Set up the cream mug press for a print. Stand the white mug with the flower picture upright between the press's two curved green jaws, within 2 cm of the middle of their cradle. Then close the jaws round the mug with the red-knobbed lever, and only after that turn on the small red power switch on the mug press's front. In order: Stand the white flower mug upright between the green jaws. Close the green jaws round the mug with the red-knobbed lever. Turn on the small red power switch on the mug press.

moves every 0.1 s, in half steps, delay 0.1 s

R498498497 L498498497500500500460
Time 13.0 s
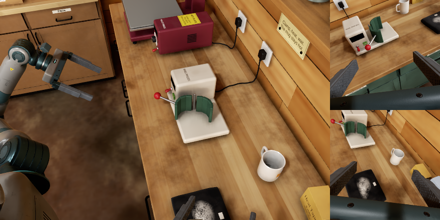C549 R529666317535556575593488466128e526687209 L431688445583556496491506401128e322712424

L508500493501504502460
L525502487501508506460
L555506479503514510460
L586512472505518513465e546446570
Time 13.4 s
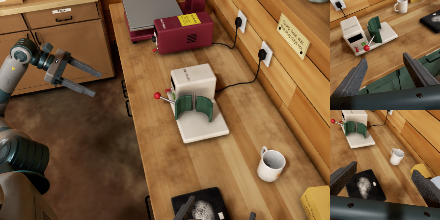C549 R528666317535556575593488466128e526687209 L433689444582558494488506401068e323711425

L610516465506520515500e566436587
L623516460505520516500e580426595
L629516458505518516500e591420595
L630516457505518513500e600414589
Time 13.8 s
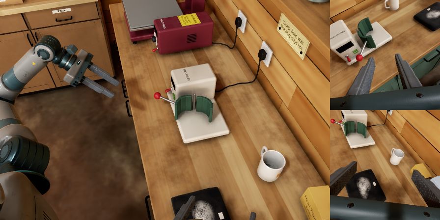C549 R529666317535556575593488466128e526687209 L454692438574566486475507404048e336698442

L630516457505516513500e609416584
L632516456504516511500
L633516458504516511500
L634516460503514510500
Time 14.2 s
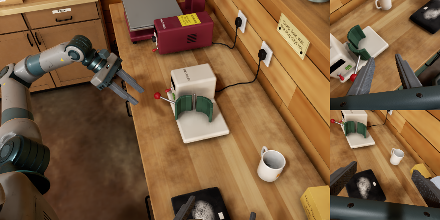C549 R529666317535556575593488466128e526687209 L477695431566572481464508407048e356683456

L633516461503514510500
L633514461505514509500
L631514459505514509500
L633514458505514509500
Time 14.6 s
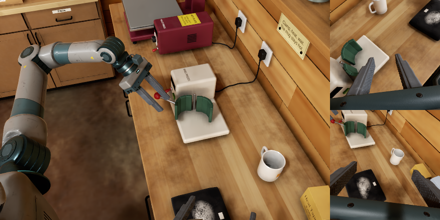C549 R529666317535556575593488466128e526687209 L500699425560577477456507411048e381670463

L634514460503512510500e659436505
L634514460503512510500
L634514462505512509500
L633514461505512509500
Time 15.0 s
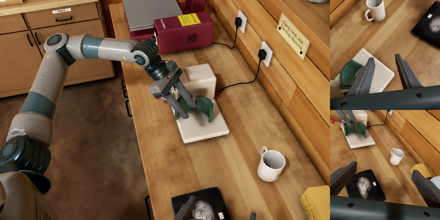C549 R529666317535556575593488466128e526687209 L522702418552581474448505415048e407660463

L634514462504512507500
L635514461504512507500e653468455
L635514461504512507500
L634514462504512507500
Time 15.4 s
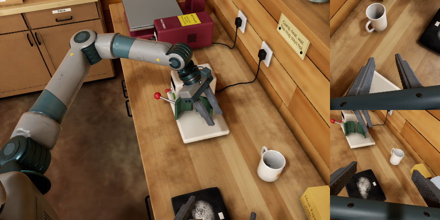C549 R529666317535556575593488466128e526687209 L545705412545584471441504419048e433654456

L633512461504510507500
L633514461504510507500
L633518461504510507500
L633522461504510507500
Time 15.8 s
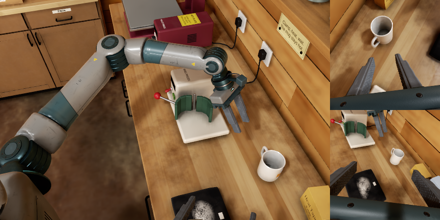C549 R529666317535556575593488466128e526687209 L568708405539587470436502423048e458654443

L625528460504510507500
L616532461503510505500
L590536467503508505500
L559536474502506503500
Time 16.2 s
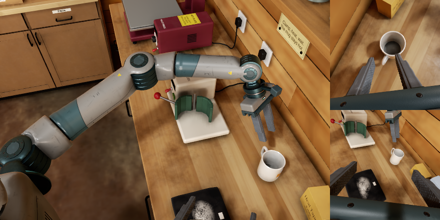C549 R529667317535556575593488466128e526686209 L588714398532589469431500428048e480658422

L530528484
hold
hold
hold
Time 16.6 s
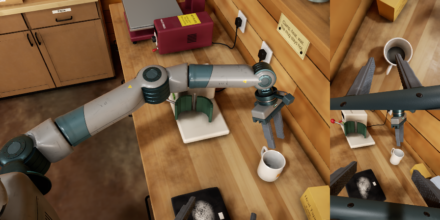C549 R529666317535556575593488466128e526686209 L592718396531590469430500429048e485661415

hold
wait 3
L495496499
hold
L495496499
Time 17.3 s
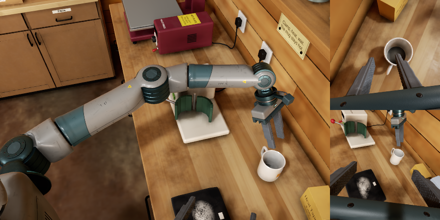C549 R529666317535556575593488466128e526687209 L592718396531590469430500429048e485661416

hold
hold
L499514494
L504532488501502502500
L509554480
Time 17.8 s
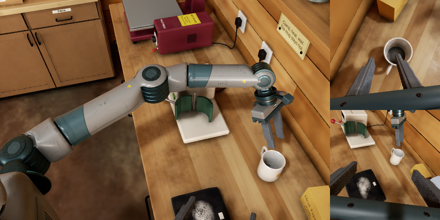C549 R529666317535556575593488466128e526687209 L592718396531590469430500429048e485661416

L514564477503504501500
L516564476
L514558480
L510544482
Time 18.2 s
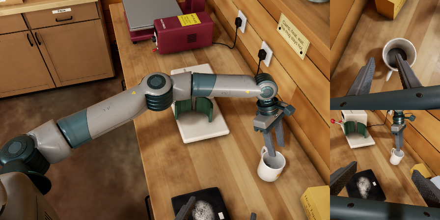C549 R529666317535556575593488466128e526687209 L595730393530590469429500430048e489668410

L506536487
L504520491
hold
hold
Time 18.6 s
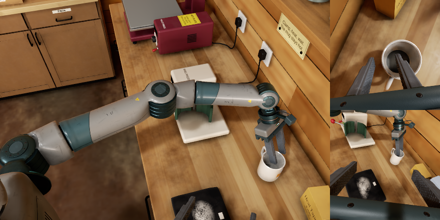C549 R529666317535556575593488466128e526686209 L597736391530590470429500430048e491671407

hold
hold
L496496500500500500460
L497498499500500500460
L496498498500500500460
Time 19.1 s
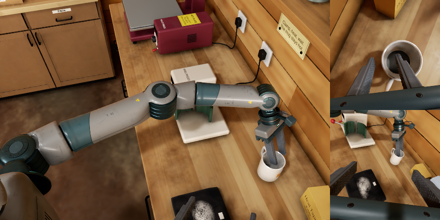C549 R529666317535556575593488466128e526687209 L597736391530590470429500430043e491671407

L496498498500500500488
hold
hold
L496490500502498499500
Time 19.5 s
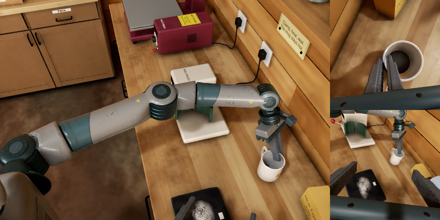C549 R529666317535556575593488466128e526687209 L597735390530590469429500430009e491671407

L496472500502496499500
L493454504502486499500
L486442508500474500500
L474440515498462501500e466450548
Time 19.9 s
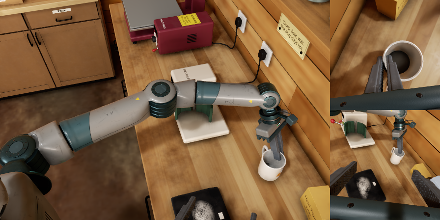C549 R529667317535556575593488466128e526687209 L597732391531591472432501427009e489667410

L464444517497456499500e459448560
L457450521497454499500e453444558
L450460525498454501500
L445466528498454501500
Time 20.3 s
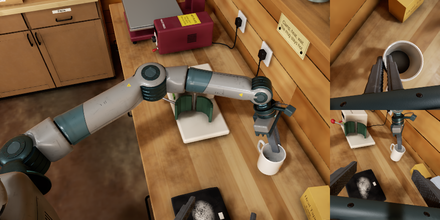C549 R529666317535556575593488466128e526687209 L592723394538590480453501412009e480657422

L440472529498454501500
L437478528498454501500
L435484527498452501500
L434488526498452501500
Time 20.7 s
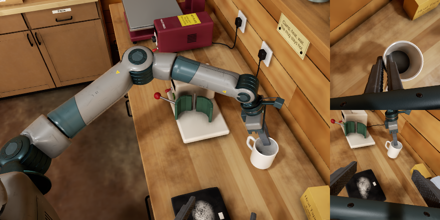C549 R529666317535556575593488466128e526687209 L583719399542590491478501402009e471649430

L434492526498452501500
L435494525498454501500
L435496525498454501500
L433496524499452503500e474472511
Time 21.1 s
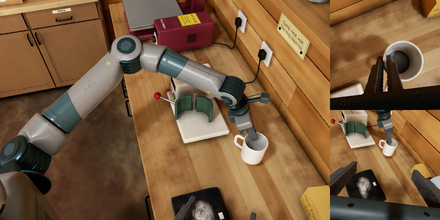C549 R529666317535556575593488466128e526687209 L572719404543590503506500400009e464643435

L433496521498452501500e478470506
L433496521498452501500
L435498520498454501500
L435498520498454501500
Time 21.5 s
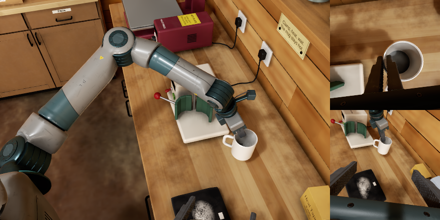C549 R529666317535556575593488466128e526687209 L561719408541590514534500406009e459638437

L436498517498454501500
L435498516500452500500
L435498516501452502500
L435498516500452500500
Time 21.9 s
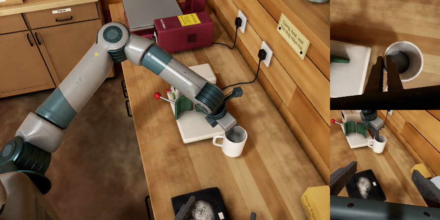C549 R529666317535556575593488466128e526687209 L552719411536590523555500417009e456636438

L438498516498452501500e495484496
L438498516498452501500e497498502
L439498515500454500500e499510505
L441498514500454500500e499520510
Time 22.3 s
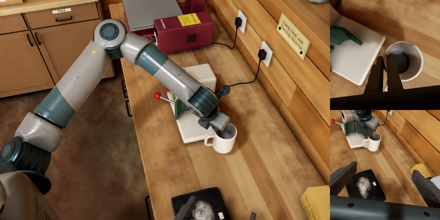C549 R529666317535556575593488466128e526687209 L541719415527591532577500436009e454634438

L442500516500454500500e499512505
L445498517500452500500e500500500
L446498518500452500500
L448498519500452500500
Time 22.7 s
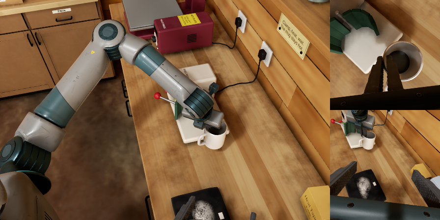C549 R529666317535556575593488466128e526687209 L532720418517591539591500459009e453635440

L450496521500452500500
L452498521500454500500
L455498522500454500500
L458498523500454500500
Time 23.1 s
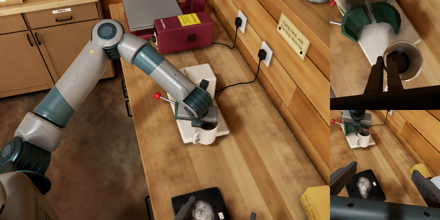C549 R529666317535556575593488466128e526687209 L524720421506591542599500486009e452635440

L460498524500452500500
L463498524500454500500
L469498526500456500500
L471498526502464499500
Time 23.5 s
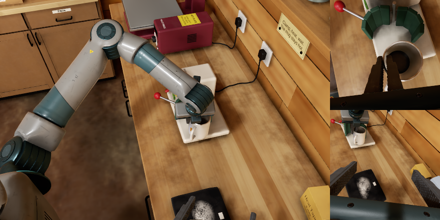C549 R529666317535556575593488466128e526687209 L516720426492591541599501517009e451636442

L474498527502474499500e491500505
L481498523502486499500
hold
L495496503
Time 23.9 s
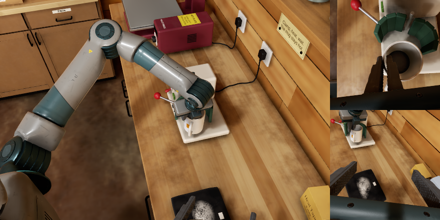C549 R529666317535556575593488466128e526687209 L513721431486591540595500532009e449636443

hold
hold
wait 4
L508500514
L516504530
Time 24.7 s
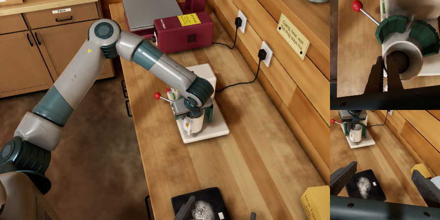C549 R529666317535556575593488466128e526687209 L512721431486590540595500532009e449637443

L521508548
L524512551501500497500
L521516548
L517518541e509530507
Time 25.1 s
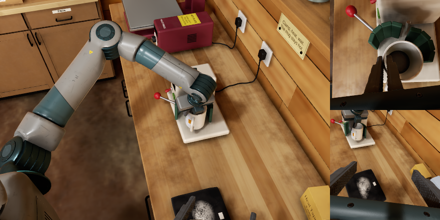C549 R529666317535556575593488466128e526687209 L516723439486591540595500532009e449639444

L512518528e509532507
L506516515e509532507
L500512504
hold
